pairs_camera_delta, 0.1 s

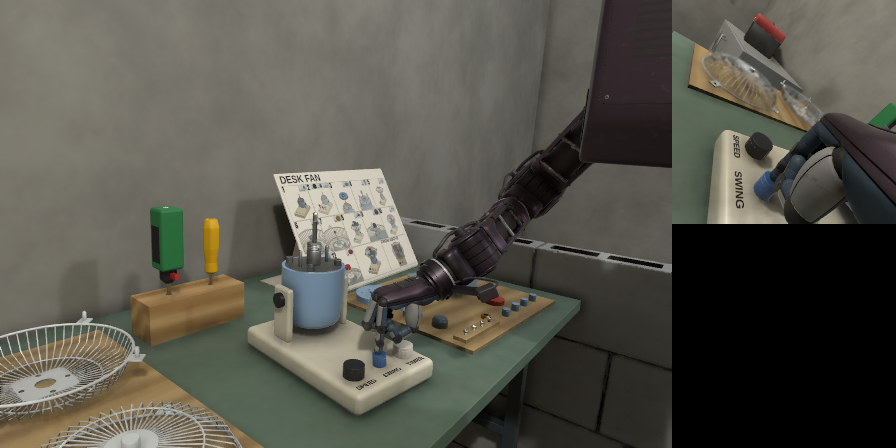R 63 178 660, -35 94 2, -90 -33 -27, 0, tips 18 37 67, 14 40 105, 5 37 63, -9 34 55, -19 32 50. Base. Camera 363, 4 -98 -20

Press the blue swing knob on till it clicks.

position x=+1 y=+13 z=+3 rotation rx=+0.1 ry=+0.3 rz=-0.8 thumb thumb_x=+0 thumb_y=+0 thumb_z=+0 index index_x=+0 index_y=+0 index_z=+0 middle middle_x=+0 middle_y=+0 middle_z=+1 ring ring_x=+0 ring_y=+0 ring_z=+0 little little_x=+0 little_y=+0 little_z=+0 | base forward=+0 left=+0 turn_left=+0.0
